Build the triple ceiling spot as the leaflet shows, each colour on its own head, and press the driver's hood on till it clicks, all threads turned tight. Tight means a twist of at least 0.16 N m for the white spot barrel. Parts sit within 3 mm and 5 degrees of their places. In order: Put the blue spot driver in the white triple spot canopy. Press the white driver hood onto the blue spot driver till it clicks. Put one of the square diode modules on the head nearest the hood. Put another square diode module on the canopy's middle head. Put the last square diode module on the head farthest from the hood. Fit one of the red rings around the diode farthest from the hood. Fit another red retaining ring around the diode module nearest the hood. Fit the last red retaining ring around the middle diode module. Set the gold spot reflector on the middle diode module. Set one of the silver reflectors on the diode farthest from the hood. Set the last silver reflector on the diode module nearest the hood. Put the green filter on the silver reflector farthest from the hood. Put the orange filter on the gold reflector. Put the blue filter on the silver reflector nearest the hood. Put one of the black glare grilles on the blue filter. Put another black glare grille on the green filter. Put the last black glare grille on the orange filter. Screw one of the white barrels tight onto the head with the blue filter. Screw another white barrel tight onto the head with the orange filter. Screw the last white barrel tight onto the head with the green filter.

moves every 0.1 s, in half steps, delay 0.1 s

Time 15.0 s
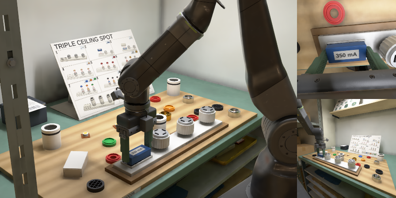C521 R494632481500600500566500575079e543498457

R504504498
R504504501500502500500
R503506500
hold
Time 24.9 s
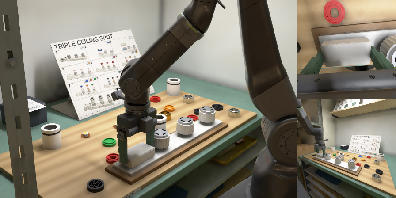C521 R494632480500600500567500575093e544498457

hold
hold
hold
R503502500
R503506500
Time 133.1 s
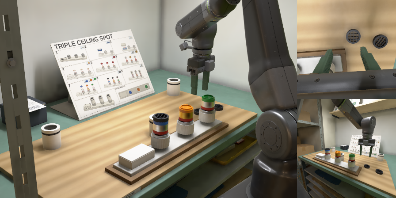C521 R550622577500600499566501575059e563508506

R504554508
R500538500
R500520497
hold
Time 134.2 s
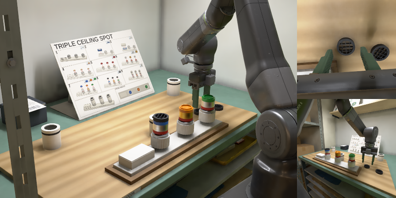C521 R551633579500600500566500575059e561511511

hold
R501512498
R501524498
R500528497
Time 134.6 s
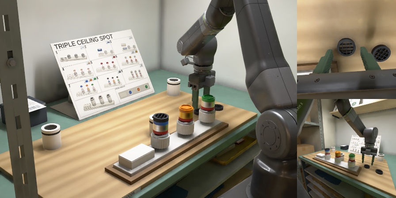C521 R551635579500600500566500575059e561512512

R501524496
R501518496
R501512498
hold
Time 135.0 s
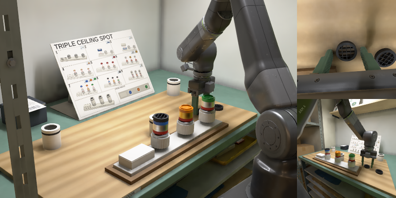C521 R551640579500600500566500575059e559515515

hold
R500498497502500501474
R500500497
hold
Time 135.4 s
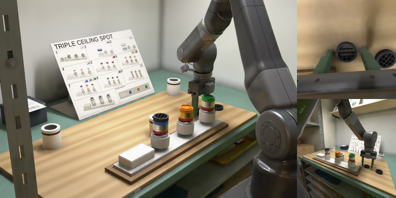C521 R551640579500600500566500575058e560515515

hold
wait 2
R500480497
R501456496
R502434491
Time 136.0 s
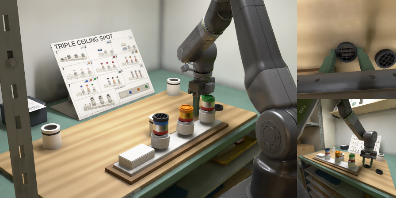C521 R551639579500600500566500575044e560514514

R501420486
R501416471
R502416457
R501424441
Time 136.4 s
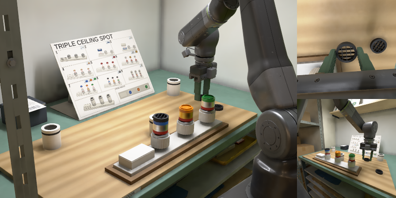C521 R552621575500600501566500575044e565504500

R503434430
R502444420498500499500
R504452418
R504462424
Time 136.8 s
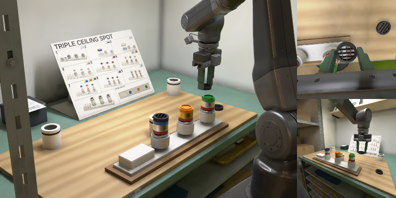C521 R552607559500600501566499575044e570495482

R505470434
R501486451
R500498470
R501502486
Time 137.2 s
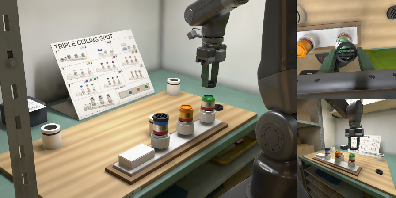C521 R553602547500600500567500575044e574492472

R501500496
hold
hold
hold
hold
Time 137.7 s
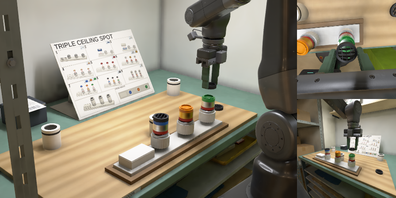C521 R553602546500600500566500575044e574492472

R498516499
R498530499
R500534497
R500528497
R500522500
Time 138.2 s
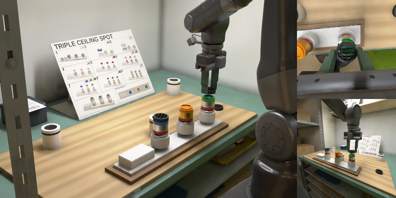C521 R552609546500600500566500575044e572493476

R501516498500500500515
R501508498
hold
R500500500
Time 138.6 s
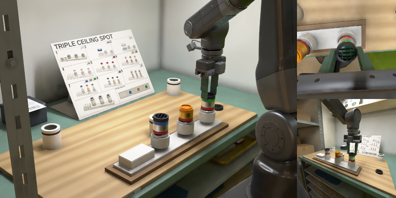C521 R552612546500600500566500575044e571494477

hold
R500500497
hold
hold
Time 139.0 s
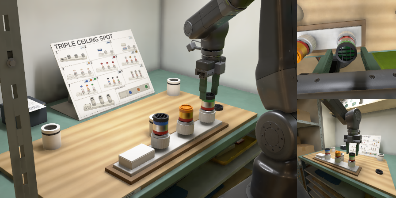C521 R552612546500600500566500575059e571494477

hold
R502480501
R504460505
R513458527
R521468553
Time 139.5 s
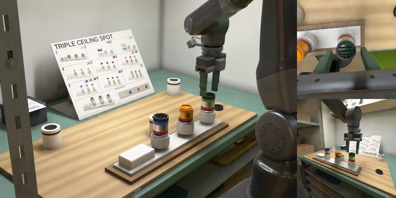C521 R553608546500600500566500575059e572493475

R528494573
R530518580
R532534581
R532540578
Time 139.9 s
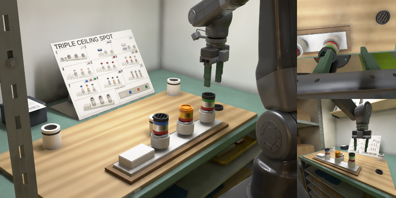C521 R558606561500600500566500575059e572496485

R530544577
R531546575
R531550573
R527554565
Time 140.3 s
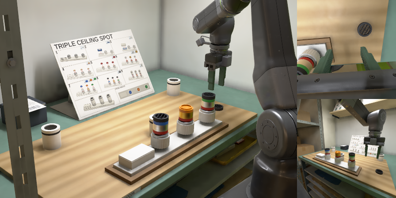C521 R566617580500600499566500575059e570506507

R520556550
R515554534
R506546515
R502534504
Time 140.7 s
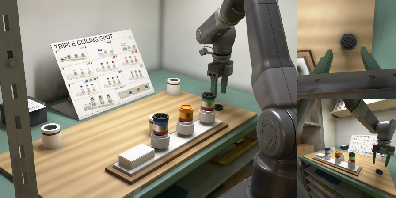C521 R570629591500600499566500575059e570514518

R500516497
R500502497
hold
hold
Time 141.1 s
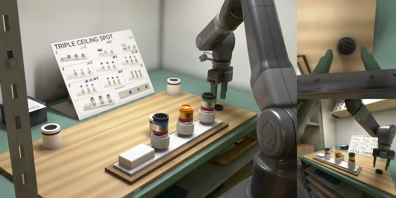C521 R570633591500600500566500575059e570515519

R500512497
R501526498
R501530498
R500524497
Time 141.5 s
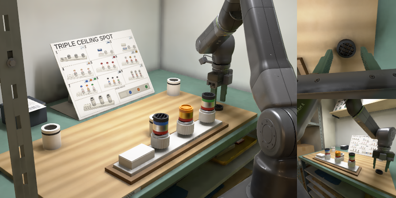C521 R570636591500600500566500575059e569516521

R500516497
R500512497
hold
hold
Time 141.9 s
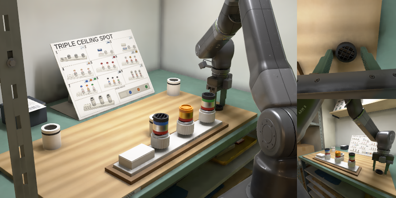C521 R570640591500600500566500575059e569519523

R500498497500500500474
hold
R500500497
hold
hold
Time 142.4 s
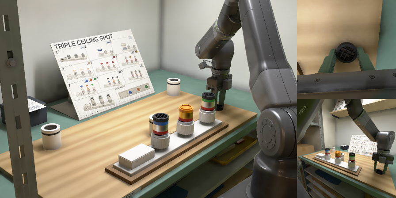C521 R570641591500600500566500575044e569519523

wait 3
R500476497
R500450497
R499424494
R495408486
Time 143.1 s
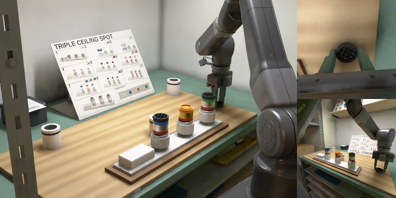C521 R570636591500600500566500575044e569516521

R485404469
R473410450
R460428430500500500500
R454446418
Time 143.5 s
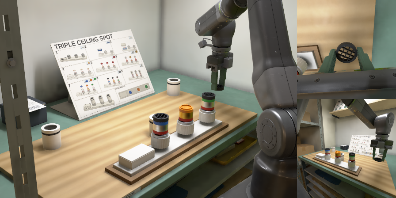C521 R567616585500600500566500575044e570506507

R451462409
R449472405
R447478403
R446482402
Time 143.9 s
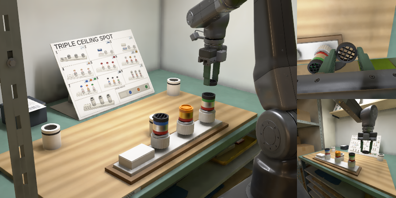C521 R555606564500600501567499575044e570496485

R446484402
R447484403
R447484403
R447486403
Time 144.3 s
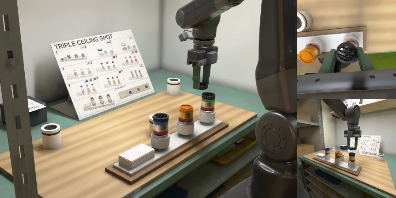C521 R543603543501600501567499575044e572492469

R452490414
R461496429
R473504450
R481510468
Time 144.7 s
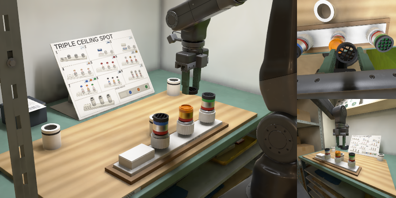C521 R533601525500600501566499575044e575490461

R491508486
hold
R500500500
hold
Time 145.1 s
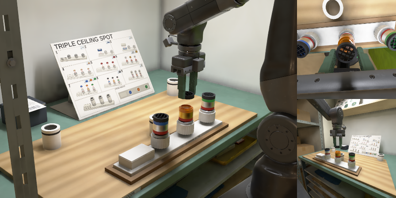C521 R531603523500600500567500575044e575490461

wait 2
R500500500
hold
R502500501
hold
R500500500
hold
R500508500
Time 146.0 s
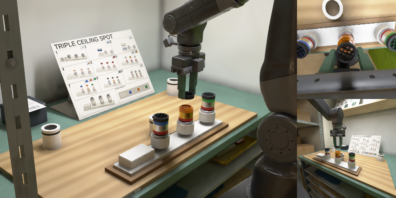C521 R531603523500600500567500575044e575491461

R501522498
R501530498
R501532498
R501526498
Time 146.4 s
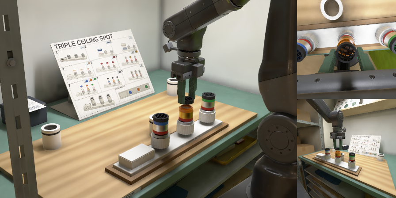C521 R531608523500600500567500575044e573491463

R500518500
R500512500500500500515
R501506498
R501502498
